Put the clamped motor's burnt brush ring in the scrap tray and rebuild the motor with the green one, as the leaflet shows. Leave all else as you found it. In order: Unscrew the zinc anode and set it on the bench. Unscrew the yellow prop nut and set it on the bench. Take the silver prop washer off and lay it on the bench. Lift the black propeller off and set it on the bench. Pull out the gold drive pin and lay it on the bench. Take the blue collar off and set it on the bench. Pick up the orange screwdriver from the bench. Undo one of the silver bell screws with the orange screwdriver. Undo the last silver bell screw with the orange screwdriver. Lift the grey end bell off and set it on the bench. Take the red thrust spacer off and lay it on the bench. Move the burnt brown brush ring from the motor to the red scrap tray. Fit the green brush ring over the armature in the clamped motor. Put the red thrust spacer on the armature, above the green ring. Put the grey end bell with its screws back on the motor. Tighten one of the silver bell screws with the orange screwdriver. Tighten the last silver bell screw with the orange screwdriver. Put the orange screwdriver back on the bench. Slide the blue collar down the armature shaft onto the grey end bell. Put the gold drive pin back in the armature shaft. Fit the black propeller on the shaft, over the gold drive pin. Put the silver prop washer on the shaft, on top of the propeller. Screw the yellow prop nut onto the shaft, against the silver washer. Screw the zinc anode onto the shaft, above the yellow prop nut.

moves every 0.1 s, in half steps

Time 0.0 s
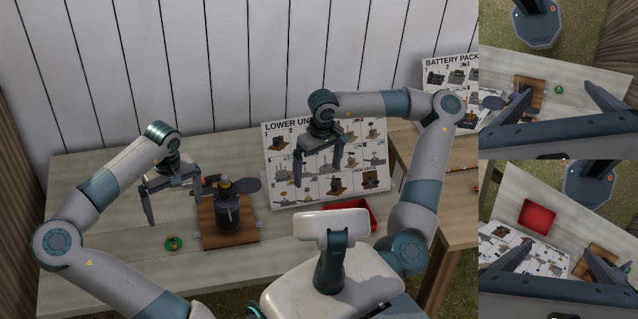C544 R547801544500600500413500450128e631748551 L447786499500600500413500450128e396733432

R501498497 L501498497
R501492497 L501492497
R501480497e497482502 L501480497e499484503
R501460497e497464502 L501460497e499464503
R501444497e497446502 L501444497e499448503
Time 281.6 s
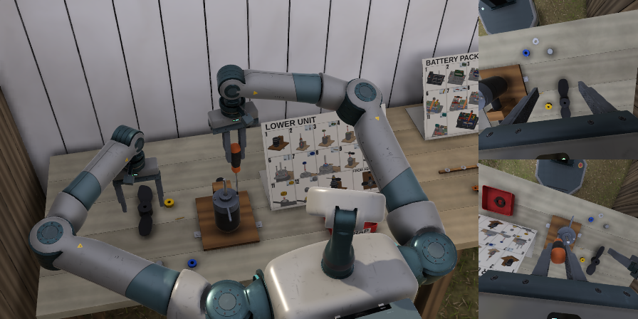C544 R487779543500600500406500467029e571730541 L418815530500600500402500482098e385755451

hold
hold
hold
hold
R503506498500546500500
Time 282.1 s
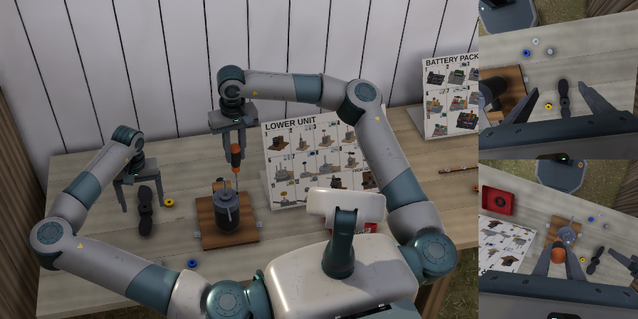C544 R487779543500600500406500467028e571730541 L418815530500600500402500482098e385755451

R506506498500592500500
R506506498500630500500e506476491
R506506498500642500500
R505504497500644500500
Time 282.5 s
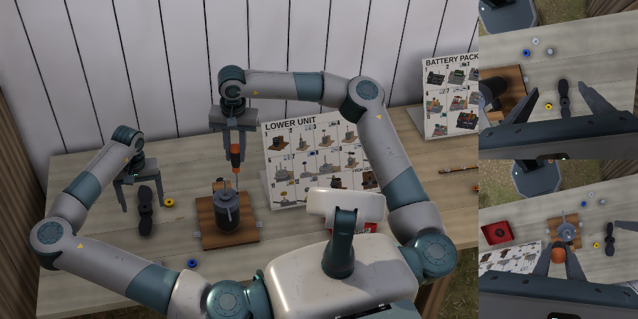C544 R488780543500600500404500527028e572727540 L418815530500600500402500482098e385755451

R507504496500644500500
R507504496500646500500
R504504495500646500500e505464482
R504504495500646500500
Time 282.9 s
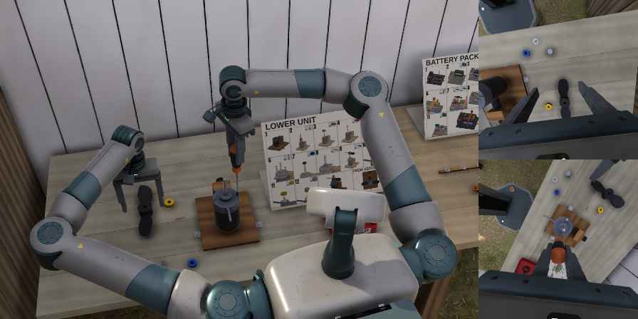C544 R488780543500600500455500589028e574721538 L418815530500600500402500482098e385755451

R503504493500644500500
R503504493500646500500
R503504493500646500500
R501504494500646500500e491460470
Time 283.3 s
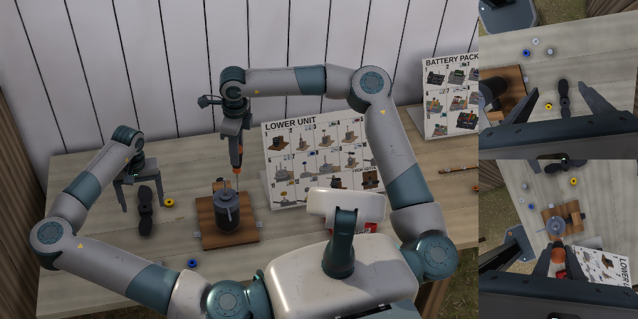C544 R489780542499600500536500593028e574714534 L418815530500600500402500482098e385755451

R501502494500644500500
R501502494500644500500
R500502496500646500500
R498502497499646498500
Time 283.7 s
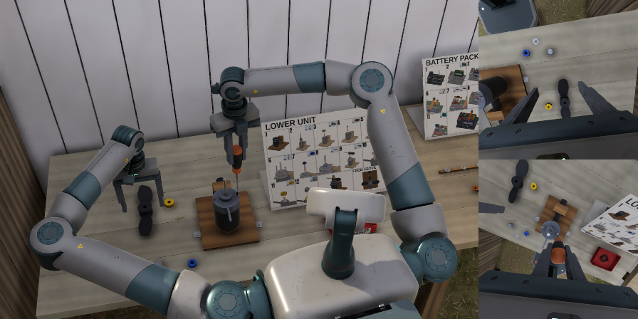C544 R488780541499600500593501536028e573707529 L418815530500600500402500482098e385755451

R496502498499646498500e473458458
R497502499499646498500
R501502497500646500500
R502502499500646500500
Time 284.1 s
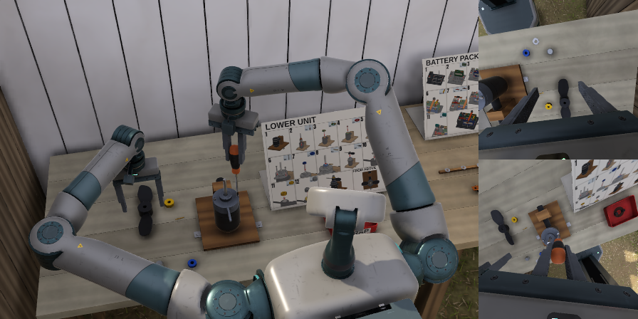C544 R487780542500600500589500454028e570699522 L418815530500600500402500482098e385755451

R499502498502634499500
R502494499500582500500
R502486496502516499500
R503484498500446500500
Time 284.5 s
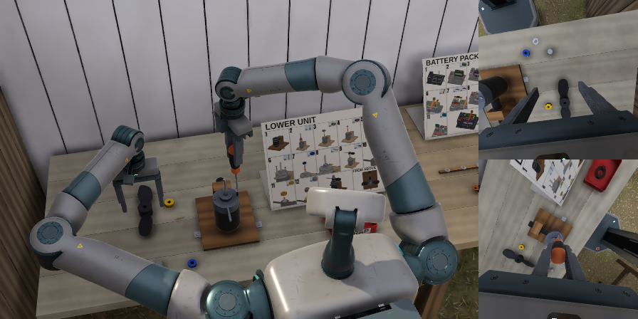C544 R487780542500600500552500415028e568694516 L417815530500600500402500482098e385755451

R505488497500396500500
R507494496500370500500
R507498496500358500500e513544546
R506498498500356500500e511546543
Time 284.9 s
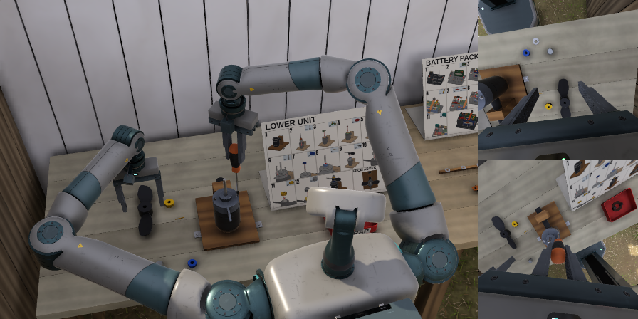C544 R488778541500600500594500465028e571700522 L418815530500600500402500482098e385755451

R506498498500356500500
R504498500500356500500
R506498498500356500500
R506498501500356500500
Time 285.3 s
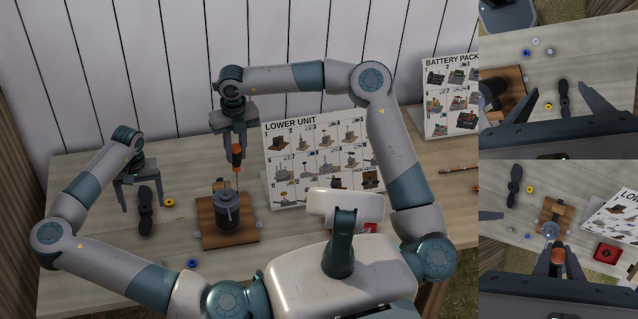C544 R488778541500600500593500536028e573707529 L417815530500600500402500482098e385755451

R506498501500356500500
R506498501500356500500e498544530
R504498500500356500500
R503498501500356500500
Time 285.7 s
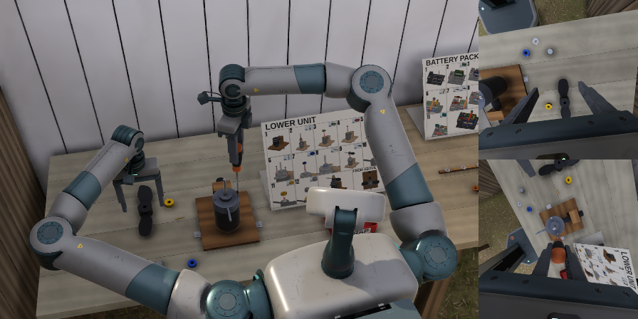C544 R488778542500600500526500597029e574714534 L418815530500600500402500482098e385755451

R503498501500356500500
R501498502500356500500
R501498502500356500500e490540518
R501498502500356500500
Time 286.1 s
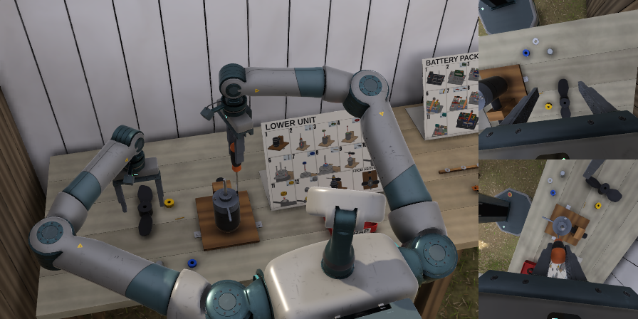C544 R488778542500600500446500584029e573721538 L418815530500600500402500482098e385755451

R501498502500356500500
R500500500500356500500
R500500496502356499500
R500500496502356499500
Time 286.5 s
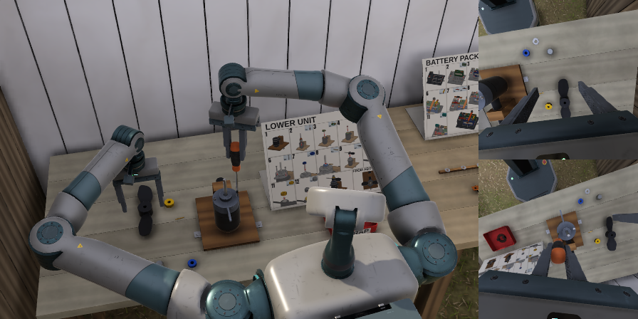C544 R488778543500600500401500516029e572728541 L418815530500600500402500482098e385755451

R498498494502362499500e484526505
R503498498500402500500
R502496499500446500500
hold
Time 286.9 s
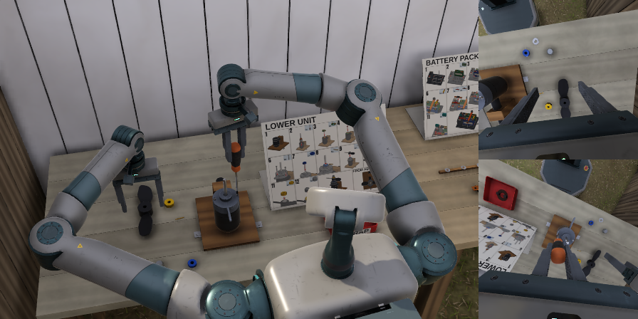C544 R487778543500600500410500457028e571731542 L417815530500600500402500482098e385755451

hold
hold
hold
R502506499500492500500e500502500
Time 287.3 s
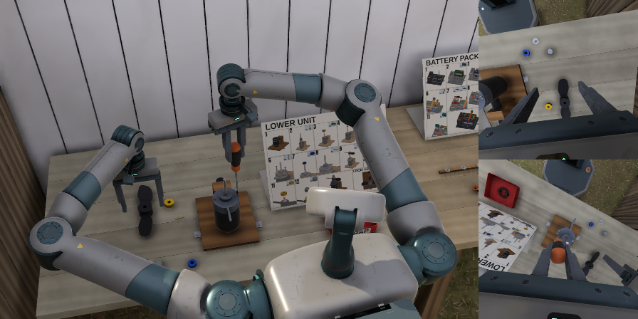C544 R487778543500600500412500453028e570731541 L418815530500600500402500482098e385755451

R502514499500486500500e500502500
R503514498500486500500e498502501
hold
R503502498
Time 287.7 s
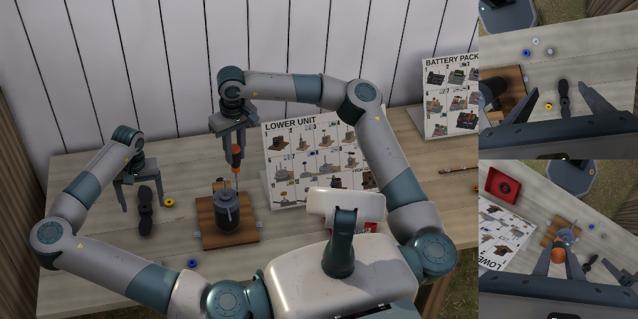C544 R487780543500600500415500448028e571730541 L418815530500600500402500482098e385755451

hold
hold
R504502500500546500500
R504502500500592500500
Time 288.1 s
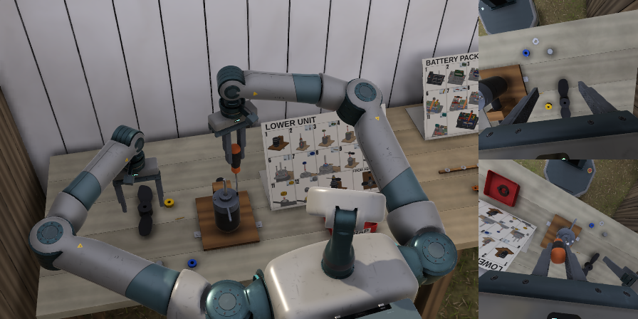C544 R487780543500600500410500457028e571730541 L418815530500600500402500482098e385755451

R506502498500630500500
R506502498500642500500e505472490
R506502498500646500500
R508502497500646500500
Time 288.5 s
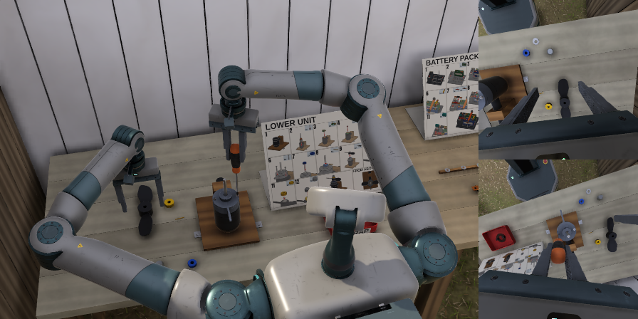C544 R488780543500600500406500535028e572725540 L418815530500600500402500482098e385755451

R507502496500646500500
R507502496500646500500e503466482
R506502494500646500500e500462478
R506502494500646500500e498460478
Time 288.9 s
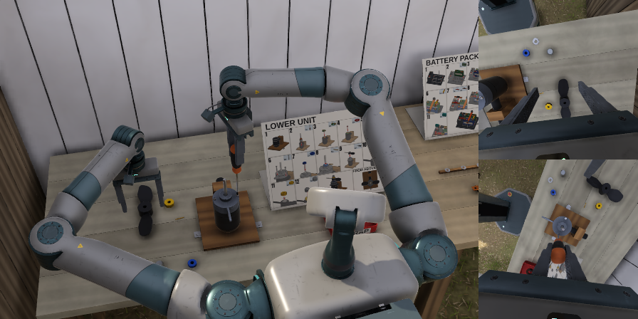C544 R489780542500600500464500593028e574719537 L418815530500600500402500482098e385755451

R505502492500646500500e495462477
R503502493500646500500e494462475
R503502493500644500500
R500502493500644500500
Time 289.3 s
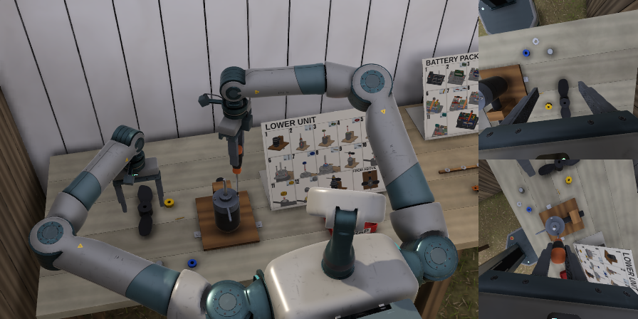C544 R489780542499600500545500589028e574712533 L418815530500600500402500482098e385755451

R500502493500644500500
R498502494500644500500e482458464
R498502494500646500500
R501502497498646501500
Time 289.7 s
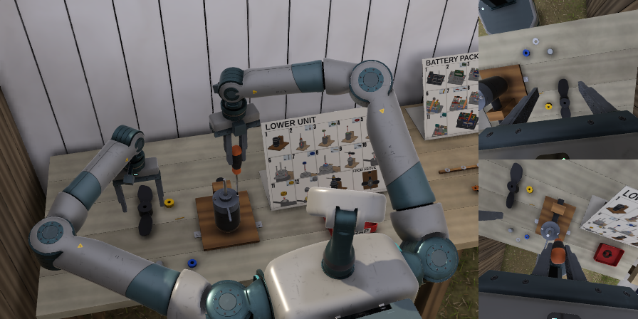C544 R488780541500600501593500536028e573705527 L418815530500600500402500482098e385755451

R500502500498644501500
R500502500498644501500e472464456
R496502500499644498500
R498500501499634498500
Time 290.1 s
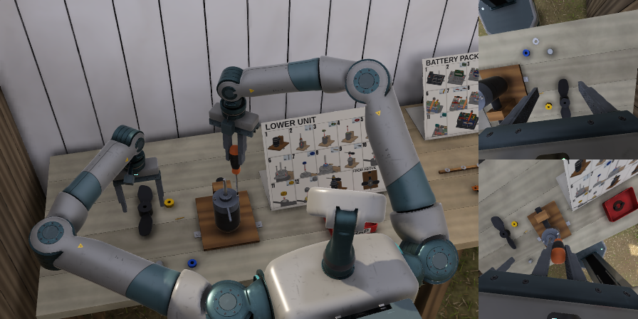C544 R487780542500600500584500446028e570698520 L418815530500600500402500482098e385755451

R500494496502582499500
R501488497502516499500
R503486498500444500500
R507488500498396501500
